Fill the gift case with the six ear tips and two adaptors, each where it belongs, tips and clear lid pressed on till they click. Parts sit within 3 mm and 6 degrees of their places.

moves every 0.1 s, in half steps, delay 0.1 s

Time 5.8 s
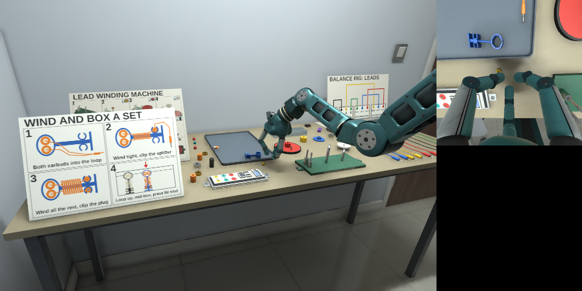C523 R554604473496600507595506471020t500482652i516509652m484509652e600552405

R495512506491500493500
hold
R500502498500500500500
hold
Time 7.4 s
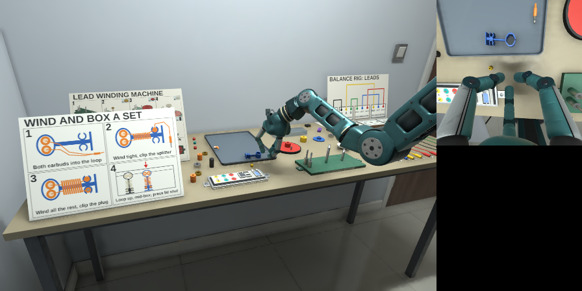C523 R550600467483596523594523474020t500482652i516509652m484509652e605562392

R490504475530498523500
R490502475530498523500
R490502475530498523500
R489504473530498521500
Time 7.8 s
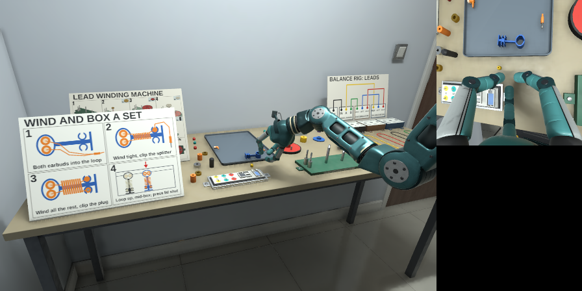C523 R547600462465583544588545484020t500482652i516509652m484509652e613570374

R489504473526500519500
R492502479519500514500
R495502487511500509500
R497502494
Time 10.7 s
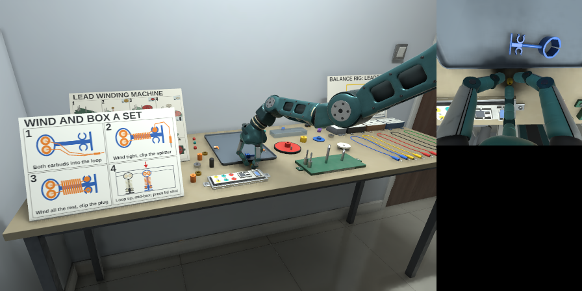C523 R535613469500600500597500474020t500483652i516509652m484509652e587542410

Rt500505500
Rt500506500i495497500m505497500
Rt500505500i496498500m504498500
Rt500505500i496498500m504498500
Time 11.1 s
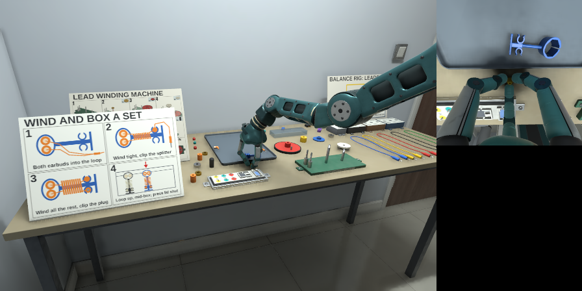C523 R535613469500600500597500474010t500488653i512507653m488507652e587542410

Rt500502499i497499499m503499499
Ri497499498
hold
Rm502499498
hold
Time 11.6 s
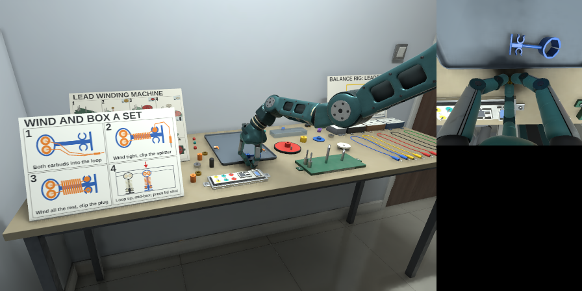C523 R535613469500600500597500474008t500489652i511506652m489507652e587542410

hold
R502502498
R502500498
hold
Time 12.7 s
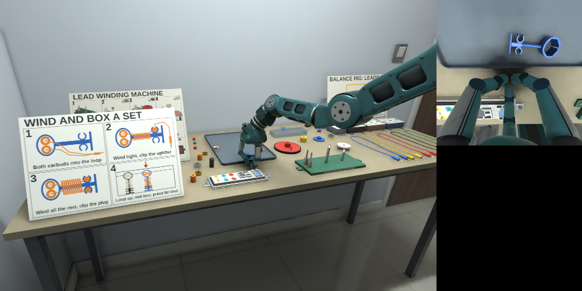C523 R535613469500600500597500474008t500489652i511506652m488507652e587543409

R500470500
R500444496502496504500
R501422488505492511500
R497410470508488517500
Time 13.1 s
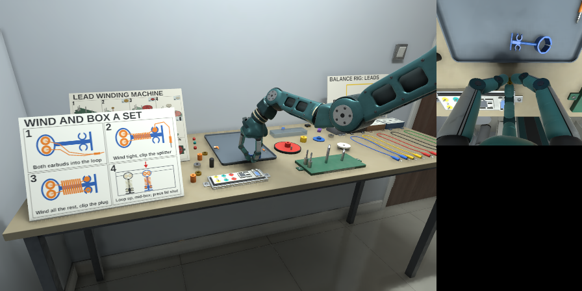C523 R535602468496600502597504477008t500489652i511506652m488507652e590547406

R495414447510486519500
R492426423512482521500
R491442409514480523500
R488458400514478525500
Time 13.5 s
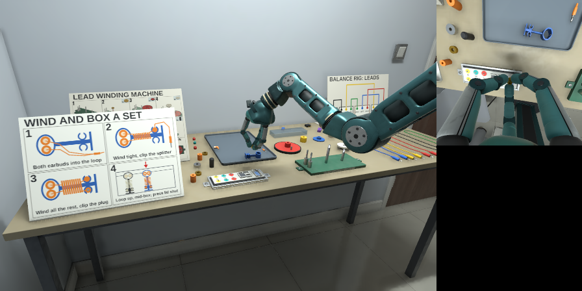C523 R533587456483598509597519488008t500489652i511506652m488507652e594555398

R488468398516478526500i498499499
R488476396518480526500
R486480396520480524500
R487484392520480524500
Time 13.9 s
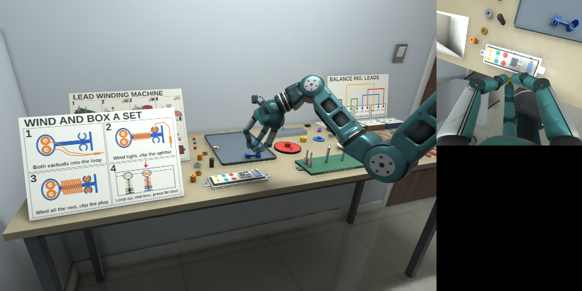C523 R531580435463591518593537505008t500489652i511506652m488507652e602565382

R487484392520482524500
R487488392518484520500
R486492396516486518500
R489498412513490513500
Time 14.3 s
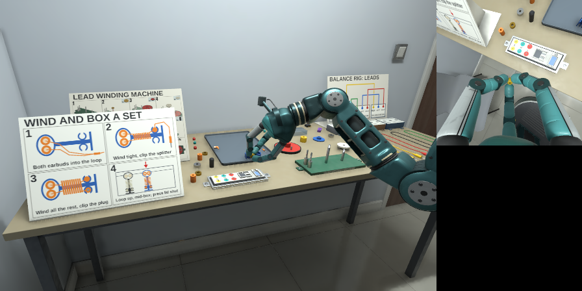C523 R527577410446580526584549525008t500489652i511506652m488507652e615572361

R493500433509494509500
R494500459505496507500
R496500480
hold
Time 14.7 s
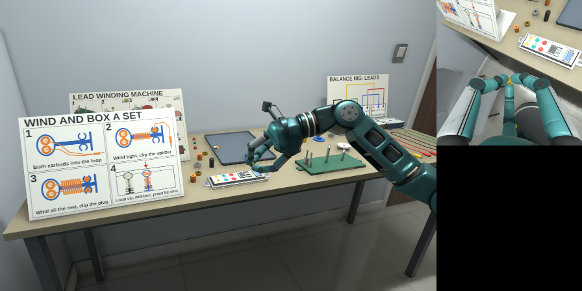C523 R525577400441576528580552530008t500489652i511506652m488507652e621572356

hold
hold
B502500500
B510500499
B521500498
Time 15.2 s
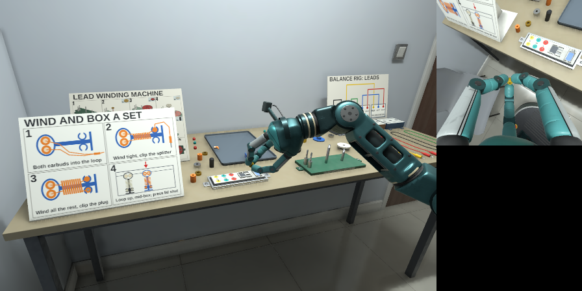C523 R525577400441576528580552529008t500489652i511506652m488507652e621572356

B532500498
B541500497
B550500496
B558500495
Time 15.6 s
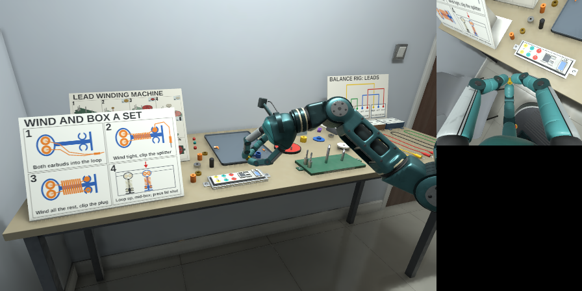C523 R523577415441576528581552529008t500489652i511506652m488507652e618572373

B564500495
B567500494
B569499494
B569499494
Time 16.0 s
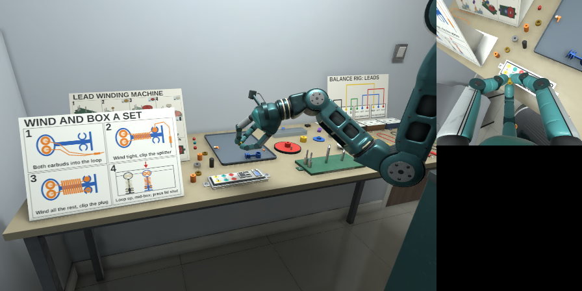C523 R520577439442576529581552528008t500489652i511506652m488507652e615572393

B568500496
B565500497
B560500495
R500500498 B552500495
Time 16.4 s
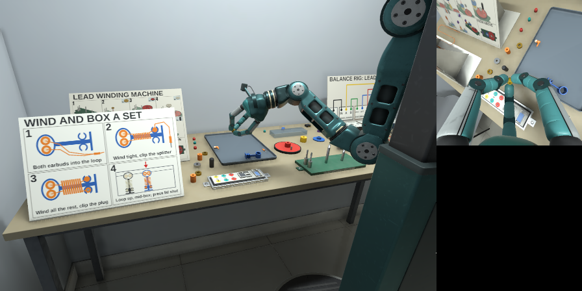C523 R517577473442576529581552526008t500489652i511506652m488507652e611572428

B544500496
B534500497
B524500498
B513500499
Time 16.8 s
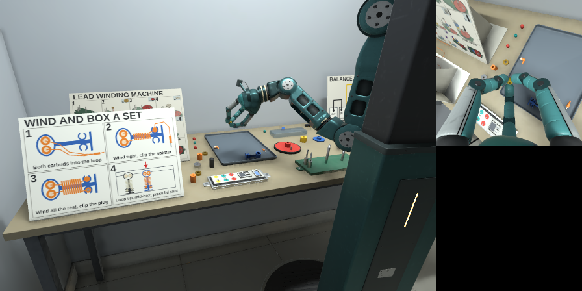C523 R515577490442576530582552526008t500489652i511506652m488507652e609572441

hold
hold
hold
hold
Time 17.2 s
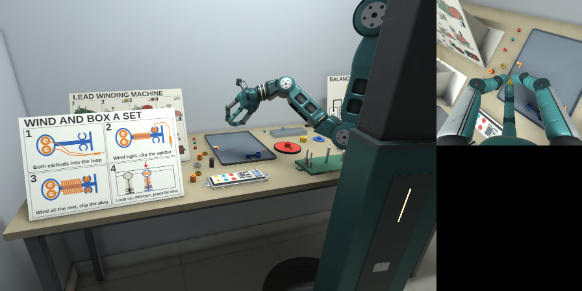C523 R515577493442576530582552525008t500489652i511506652m488507652e609572444

hold
hold
hold
hold
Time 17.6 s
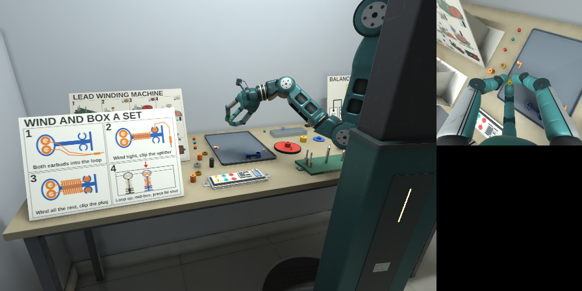C523 R515577493442576530582552525008t500489652i511506652m488507652e609572444

R497504486502498500500
R493508471502494498500
R485516448504486496500
R479522428506478497500
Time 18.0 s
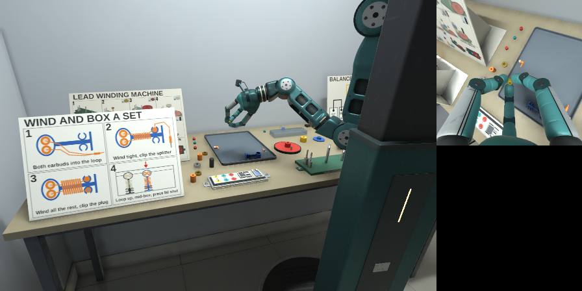C523 R514578490442576530581551528008t500489652i511506652m488507652e610572443

R477526413504470496500
R475526411502466496500
R476526415502462498500
R478526419502462498500
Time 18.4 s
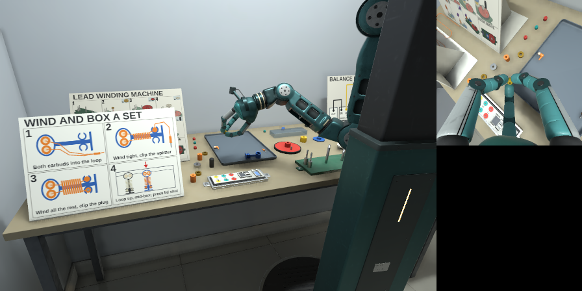C523 R509583473440577521576547545008t500489652i511506652m488507652e612572442

R479522430501468488500
R480518442502472478500
R482516454501478470500i497500499m502499500
R486518460499482466500
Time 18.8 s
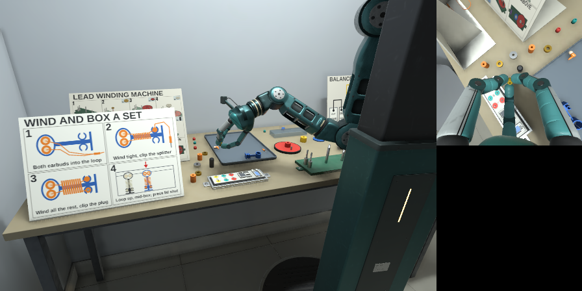C523 R505587458442581509567540563008t500489652i511506652m488507652e608572444

R485516464498484464500
R487516467498484464500
R487518469500486464500
R489522469500486464500
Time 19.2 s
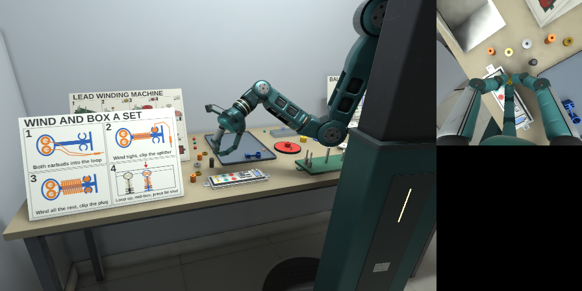C523 R502592449467594502566522572008t500489652i511506652m488507653e589570447

R487526469500486464500
R489532473499488466500
R492540481501490472500
R495546487500492478500
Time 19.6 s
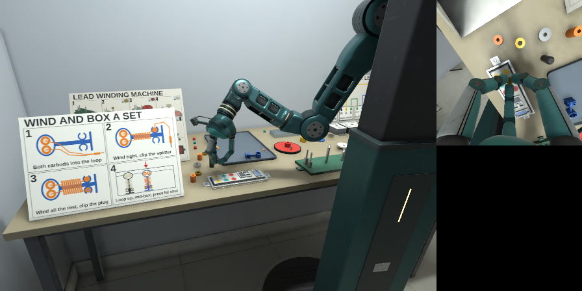C523 R500599443492600500563505578008t500489652i511506652m488507653e576565448

R499534494499494488500
R500520498
hold
hold
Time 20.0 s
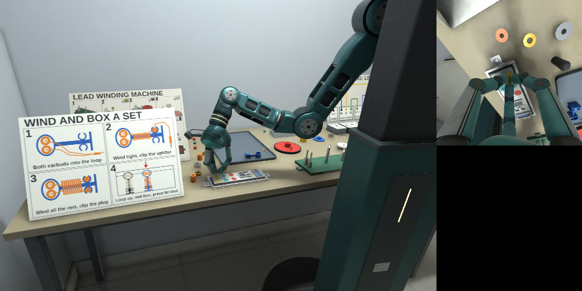C523 R500605441500600500560500580008t500489652i511506652m488507653e574564448

hold
hold
hold
R498502500i497500499m503498498
R498506498502500500500
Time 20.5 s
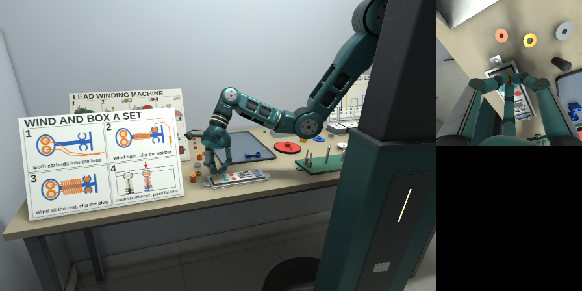C523 R500605441500600500560500580008t500489652i511506652m488507653e574565448

R498506498
hold
R500504500
R500504502
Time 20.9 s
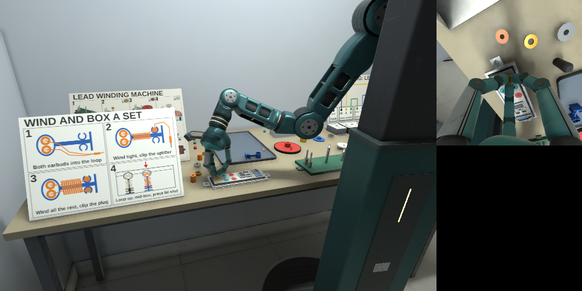C523 R500606441500600500560500580008t500489652i511506652m489506652e574565447

R500504500
R500502500
hold
hold
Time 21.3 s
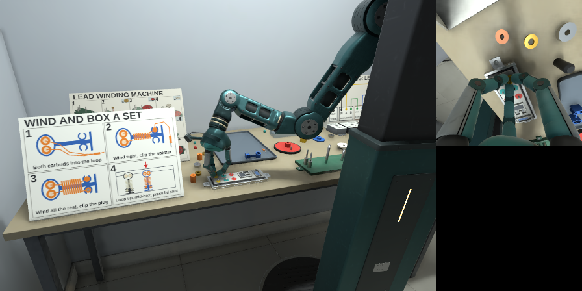C523 R500607441500600501560500580008t500489652i511506652m489506652e574565447

hold
Rt500505497i493498497m506497497
Rt500510495i487494493m512494493
R500504500t500514492i482491489m517491489
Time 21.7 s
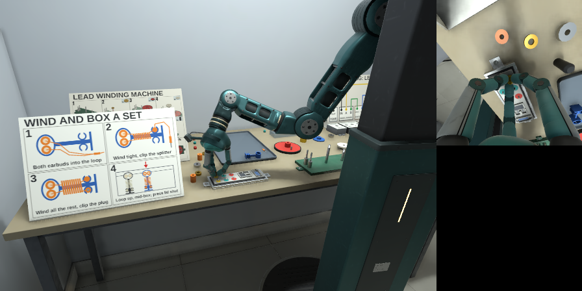C523 R500607441500600500560500580007t500490652i511506652m489506652e575565447

R502506500i483492489m517491489
R502508500i483492490m517491490
R502512500t500512494i483492490
R502514502i483492490
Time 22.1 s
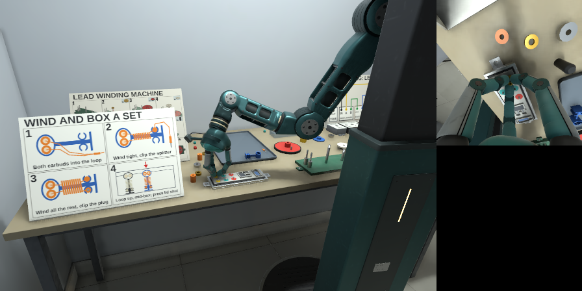C523 R500608441499600500560500580005t500491651i510506651m489506652e575565447

R502514502i483492490m517491490
R502516500i483492490m517491490
R500518500i484493490m517491490
Ri484493490m517491490
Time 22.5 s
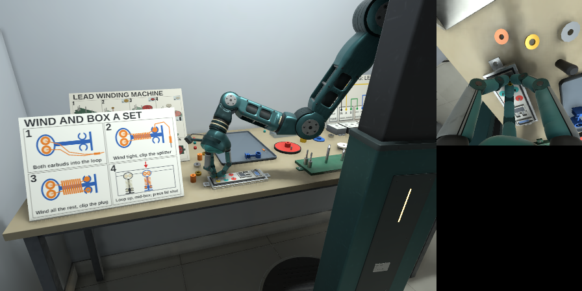C523 R500609441499600500560500580005t500491651i510506651m489506651e575565447

Ri483493490m517491490
Ri483493490m517491490
Ri483493490m517491490
Ri483493490m516491490
R502504502t500511494i484493491m516492491
R502500502t500508495i488495493m512494493
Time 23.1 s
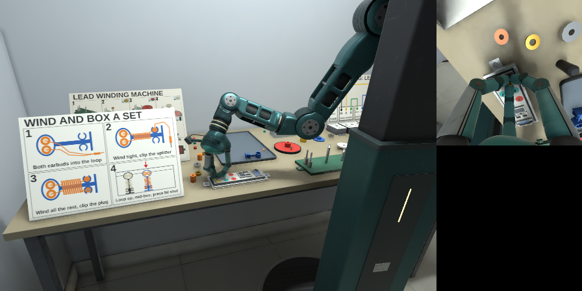C523 R500609441499600500560500580005t500491651i510506651m489506651e575565447

R500498500t500503498i496498498m504498498
Rt500499500i501500500m500500499
Rt500499500i501501500m499500500
Rt500498500i501501500m499501500
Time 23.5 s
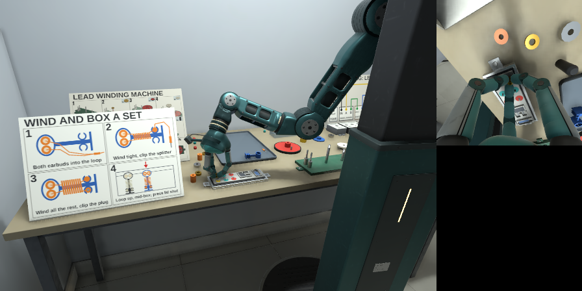C523 R500609441500600501560500580008t500489652i511506652m488507652e575565447

Rt500498500i501501500m498501500
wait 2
R502498500t500498500
R502484500t500497500i501501500
R502472502
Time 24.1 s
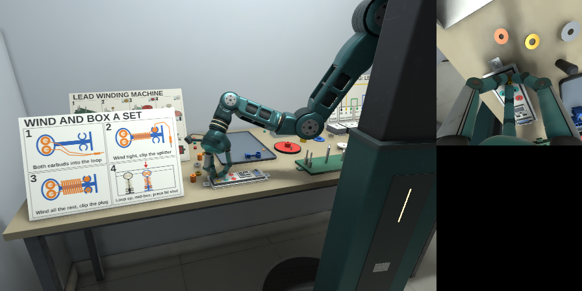C523 R500608441500600500560500580013t500486652i513507652m486508652e575565447

R500478502t500498501m500500501
R500492500
hold
Rt500503500i499499501m502499500
Rt500505500i497498501m505497500
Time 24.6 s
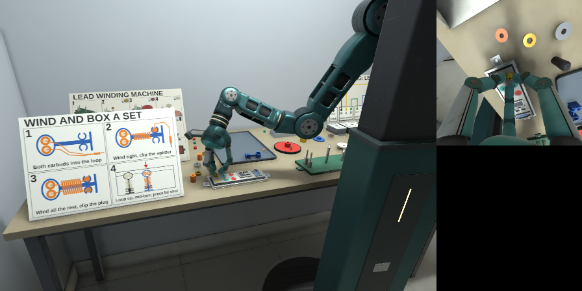C523 R500605441500600501560500580015t500484653i513508652m486508653e574565447

Rt500505500i496498500
Rt500505500i495497500m505497500
Rt500505500i495497500m505497500
Rt500505500i495497500m505497500
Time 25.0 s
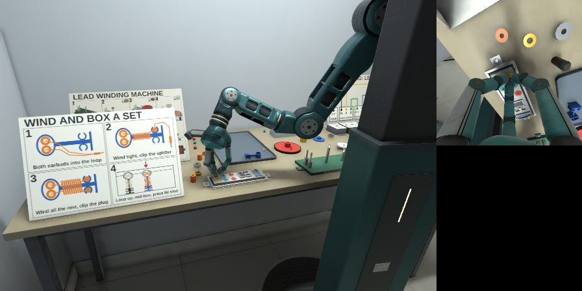C523 R500605441500600501560500580006t500489653i510506653m490506653e574564447

Rt500505500i495497500m505497500
R500506500t500505498i494496497m506496497
R500510500t500506497i493496496m507496496
R500512500t500506497i494496496
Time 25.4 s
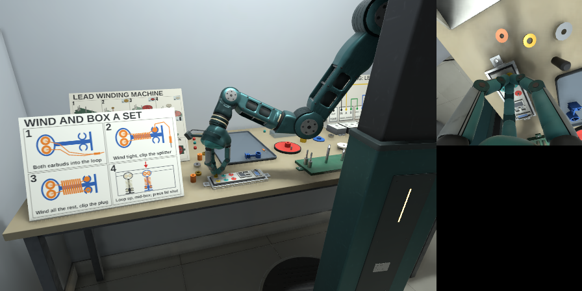C523 R500605441500600500560500580000t500492654i507504654m493504654e574565447

R500512500i493496496m507496496
hold
hold
R500502500t500510495i488493493m513493493
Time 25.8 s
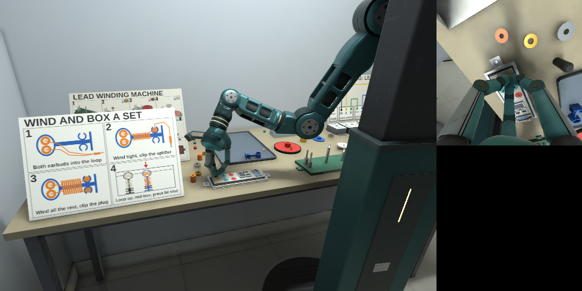C523 R500606441499600500560500580000t500493653i507504653m493504653e575565447

R500492500t500515492i482489488m518489488
R500480500t500516491i481489487m519489487
R500466500500502500500
R502440502500506502500
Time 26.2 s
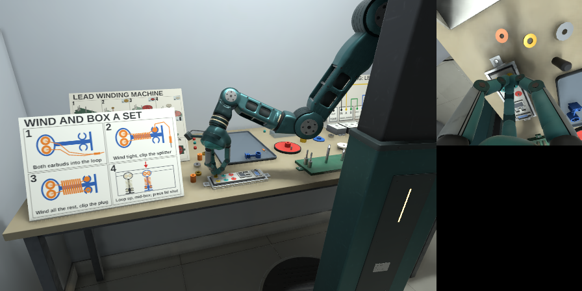C523 R500604441500600501560500580000t500493653i506504653m494503653e574564447

R507418507500512504500
R518406520499518506500
R533408533499522508500
R549422551499526508500t500513493i485491490m516491490
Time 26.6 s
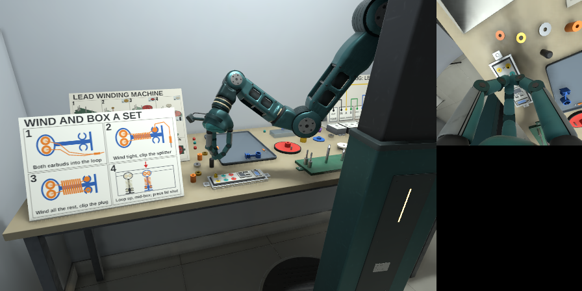C523 R503586444496600500568503573000t500494653i506504653m494503653e573564449

R566444567499528508500t500505497i494496496m507496496
R575468578501530508500t500504498i495497497m505497497
R576484580501532506500
R578494582501534506500
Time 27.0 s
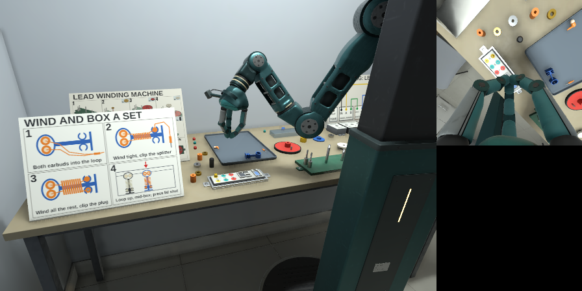C523 R516576458489599502581508558000t500493653i507504653m493504654e582567453

R578500582501534506500
R578502582502536504500
R576502582502538502500
R576502582504538502500
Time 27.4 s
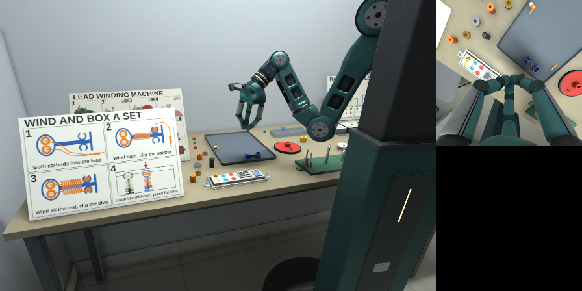C523 R532575475485599505593512535000t500493653i507504653m493504653e595570454

R576502580504538500500t500504497
R574502580502540498500
R572502580500540498500i495497497
R570502579500540498500m505497497
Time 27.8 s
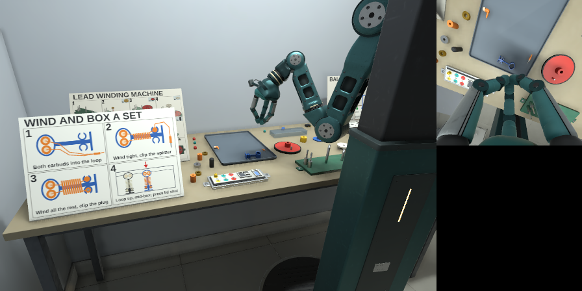C523 R548575492486598510599513508000t500492653i507504653m493504653e601571455

R571502577502538498500
R571502577502538500500
R573502578502540500500
R573502578502540500500
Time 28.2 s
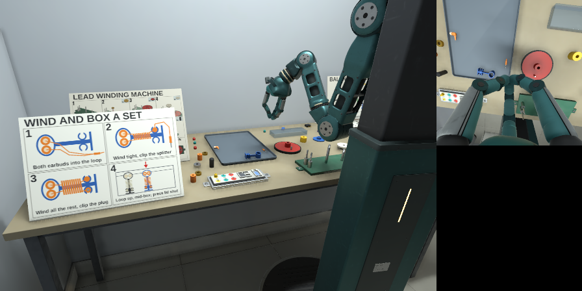C523 R563575508489598514597514481000t500492653i507504653m493504653e604571458

R571502577504540500500
R571502577506538501500
R571500575508538499500
R569500573512538499500
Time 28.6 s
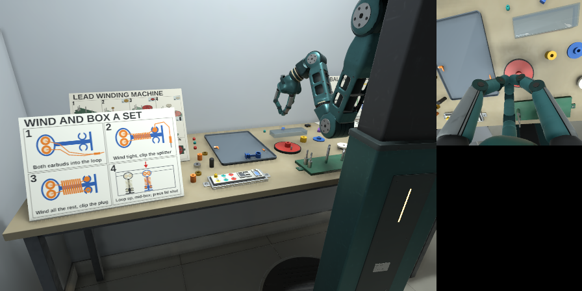C523 R578575524492598519588515455000t500492653i507504653m493504653e607570462

R567502573514536499500
R569502573518534500500
R569502575520534500500
R571504575522534502500t500504498
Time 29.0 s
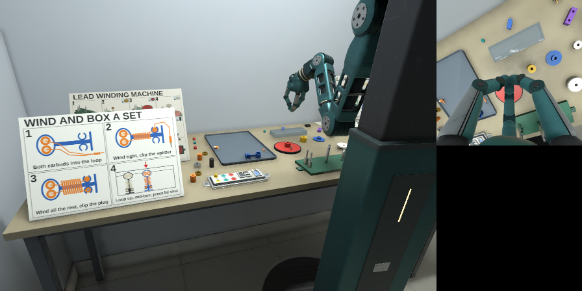C523 R593575539498595530573522436000t500492653i507504653m493504653e609570463

R573506578522534502500
R575510578522532504500
R574518580523530506500
R575528578523528506500
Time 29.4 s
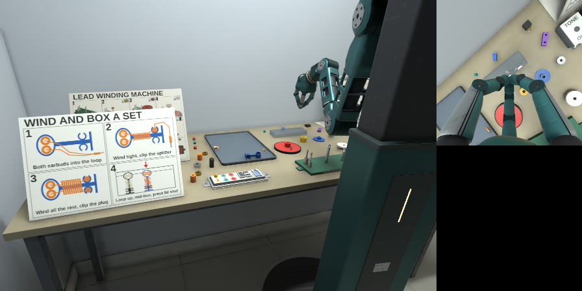C523 R608577555504590543556534424000t500492653i507504653m493504653e612570464

R573538576521526506500
R567548571519522508500
R562558566517520510500
R551556555513516507500
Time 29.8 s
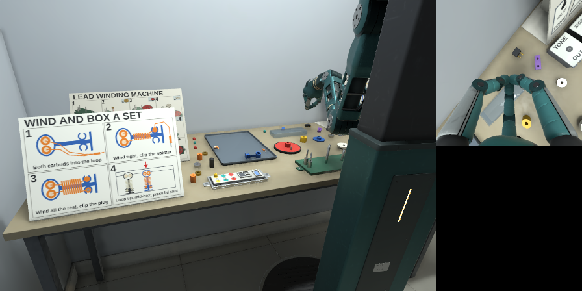C523 R623585571507584554540547421000t500492653i507504653m493504653e615569466

R538546540510512505500
R524532524
R511518511502504502500
R504506504502502500500
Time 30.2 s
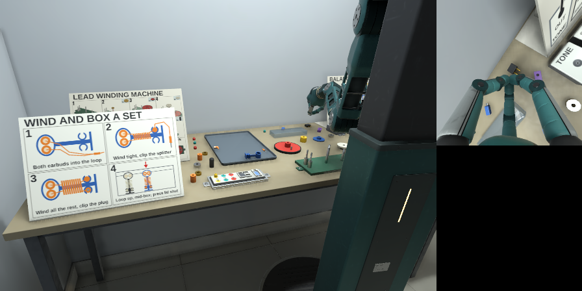C523 R630593579508581558532553421000t500492653i507504653m493504653e616568469

hold
hold
hold
hold
R501510508
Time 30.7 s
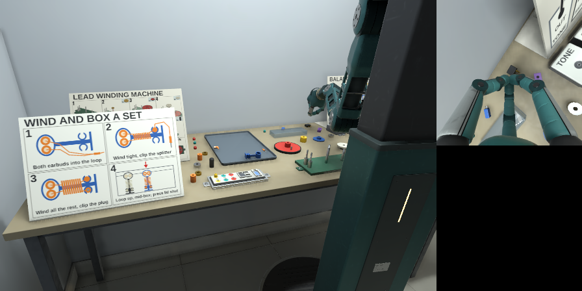C523 R630593579508581558532553422000t500492653i507504653m493504653e616568468

R502524518
R505542535
R506558545
R506560541m504497497
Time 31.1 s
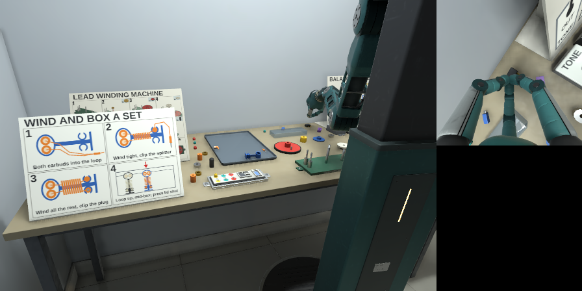C523 R631600584508581558532553421000t500492653i507504653m493504653e617566474

R504550524
R501532510
R500514502
R500506500
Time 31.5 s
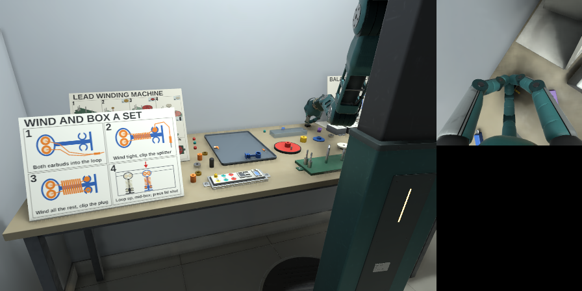C523 R632609589508581558532553421000t500492653i507504653m493504653e618565477

hold
R500504500
Rt500503498
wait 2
R499504494
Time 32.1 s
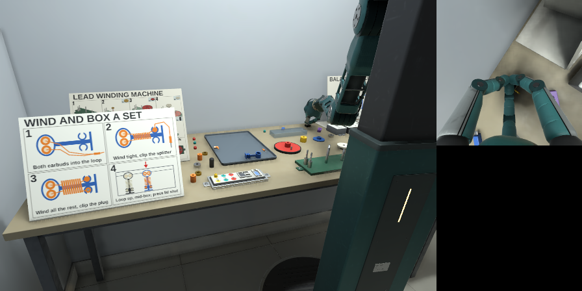C523 R632609589508581558532553422000t500492652i507504653m494504652e618565477

R499504486
R499504474i496498497
R498504464
R496504459
